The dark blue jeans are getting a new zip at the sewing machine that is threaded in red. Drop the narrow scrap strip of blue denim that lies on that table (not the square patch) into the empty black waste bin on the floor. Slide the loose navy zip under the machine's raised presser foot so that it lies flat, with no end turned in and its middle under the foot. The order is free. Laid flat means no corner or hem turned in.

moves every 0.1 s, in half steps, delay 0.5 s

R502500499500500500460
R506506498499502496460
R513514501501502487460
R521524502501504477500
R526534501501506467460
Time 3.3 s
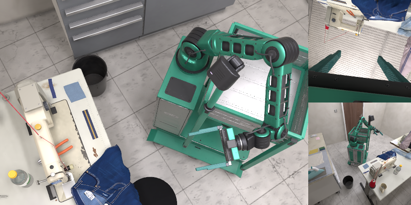C569 R562826320403509480522515404128e644773406

R531540502500508463472
R534542502499508461500
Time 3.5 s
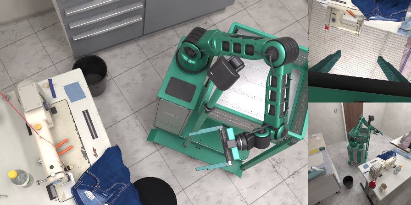C569 R562826320403509480522515403128e644773406

R535540504499508461500
R535536504500508460500
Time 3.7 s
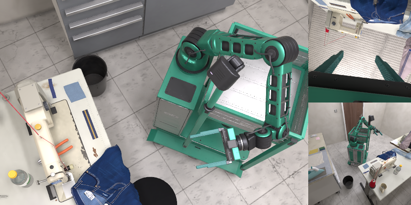C569 R564828320403515481521514403096e644772406

R539534506500508460500
R540530508498508460500e416448514
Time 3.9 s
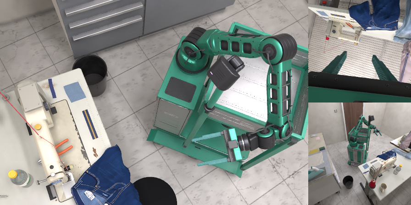C569 R566833321405527483520511403088e641770407

R546524511498508460500e406446517
R546518516498508460500e404448521
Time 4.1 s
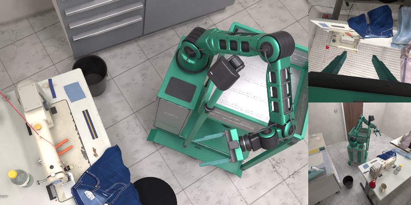C569 R570837321410540486519507402080e638767407

R554512520499508461500
R558504525499510461500
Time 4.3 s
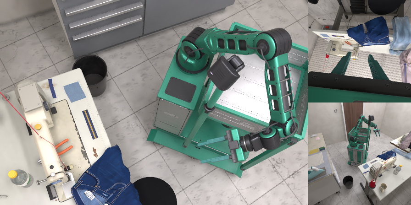C569 R574841322416553488517505402059e633764408

R565492534498510460500
R570480545498512460500
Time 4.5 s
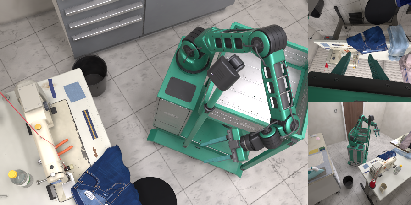C569 R578845323424564490514501401059e627760409

R578466555497512462500
R581456562497510465500
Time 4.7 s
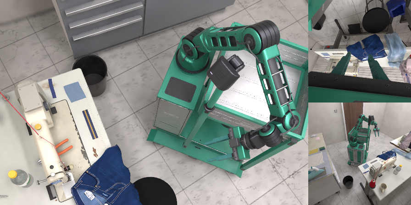C569 R583847325434575491511498401059e619756410

R575446569497510470500
R572442574498510474500
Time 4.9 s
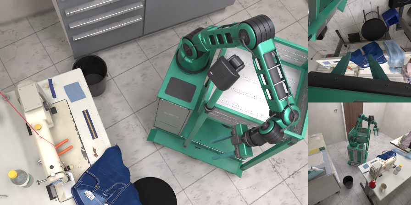C569 R590847328445583493507496400059e614752413

R567438575497508480500
R561436577497506482500
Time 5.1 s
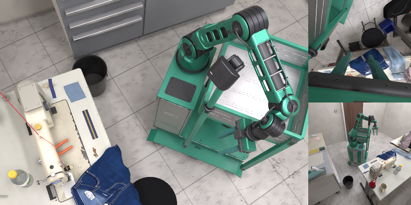C569 R597844333457590494502494400059e607748419

R553436578498506484500
R545434581497506485500
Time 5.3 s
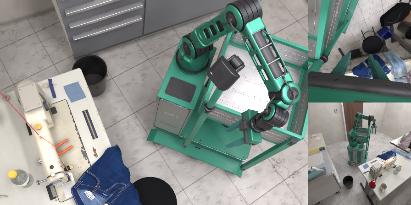C569 R606839340468594493498492400059e601744426

R540432585495504486500
R534430587496504488500
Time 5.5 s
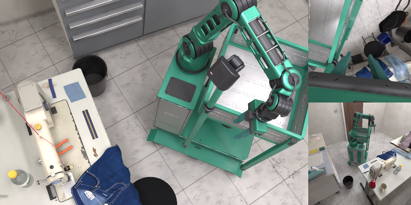C569 R613833349476597493494492401059e596741435

R523432585498506487500
R511430586498506487500
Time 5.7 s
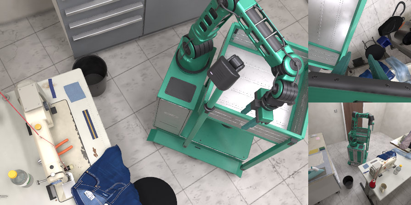C569 R619826357482598492491490401059e592739443

R495430588496506488500
R483432582495506486500
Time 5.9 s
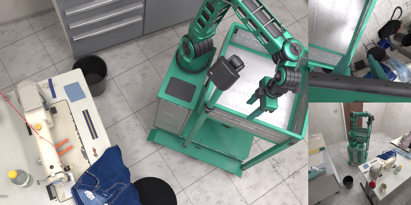C569 R624819366487599490489489401059e587738451

R464434579493506488500
R448438571492506489500
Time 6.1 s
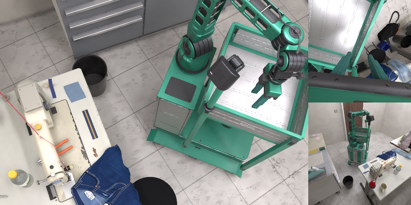C569 R627812376491599489487488402059e583737461

R432444563491508492500
R416452552488512494500
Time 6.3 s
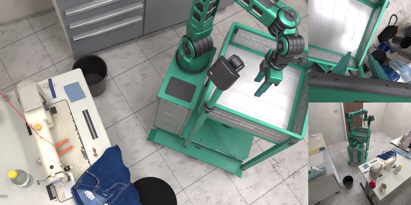C569 R627805386496599487484487402059e577738470

R412462542487514499500e503552625
R409472535486514505500e542552621
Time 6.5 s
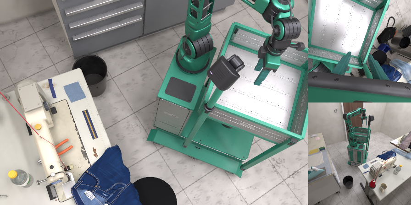C569 R624798395501599484481485403059e571740480

R416482527488514511500
R421488524489516516500
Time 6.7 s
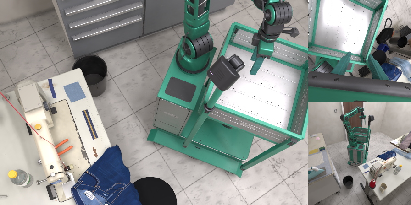C569 R618791402504598481478482404059e564743490

R429494518490516517500
R431498514491518519500
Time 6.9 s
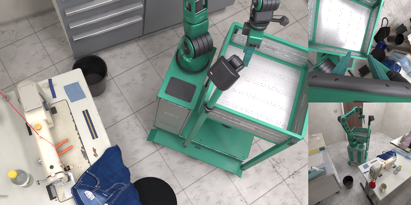C569 R608786408506597475473478406059e561747502

R430502509494518519500
R429504508497520520500
